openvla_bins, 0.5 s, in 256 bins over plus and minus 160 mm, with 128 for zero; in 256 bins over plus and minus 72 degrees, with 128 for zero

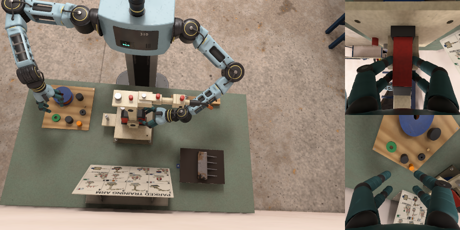R -574 -48 1158, 4 53 85, 84 -48 26, 45, tips 19 -31 131, 19 31 131, -19 30 131, -19 -30 131. L -152 11 1233, -94 6 34, -6 94 -32, 30, tips 18 23 130, 19 -23 130, -19 -23 130, -19 23 130. Base. Camera 1325, 11 -33 -94

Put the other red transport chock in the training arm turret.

128 128 128 128 128 128 103 128 128 128 128 128 128 128 128 128 128 128 128 127 131 137 128 128 128 34 128 130 129 128 126 130 128 126 130 128 131 130 128 128 128
